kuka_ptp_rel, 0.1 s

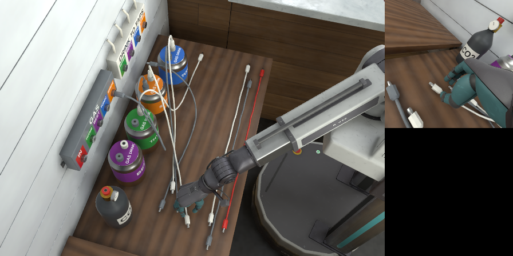R joints -56 70 98 -1 -28 16, 409 572 822, -6 17 -98, 72 69 7, 27, tips 15 26 122, 23 68 123, 6 69 123, -9 31 79, -18 32 70. Torso joints 709. Base. Camera 177 926 2155, 26 -42 -87, -85 -53 0

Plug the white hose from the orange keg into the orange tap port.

PTP_REL {A1 -0.15, A2 -0.15, A3 0.3, A4 -0.63, A5 0.14, A6 0.81}
GRIP(26.9)
